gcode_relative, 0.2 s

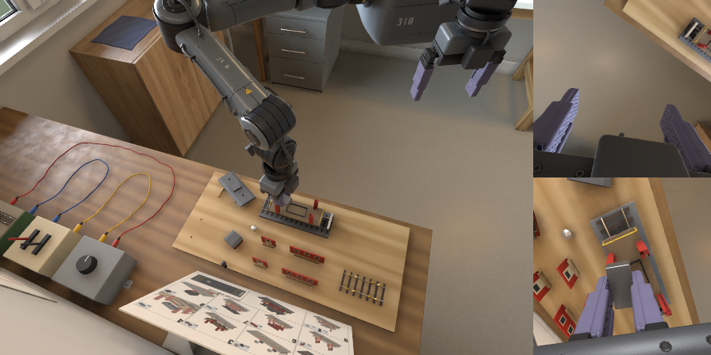R 380 -382 932, -2 3 -100, -82 57 3, 23. L 316 -55 1201, 0 0 -100, 0 -100 0, 94. Base. Camera 773 -367 1611, -56 -7 -83, 1 100 -9

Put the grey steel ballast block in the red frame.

T1 G91 G1 X-0.3 Y22.6 Z-6.9 A-0.7 B-0.8 C7.5 S0.4
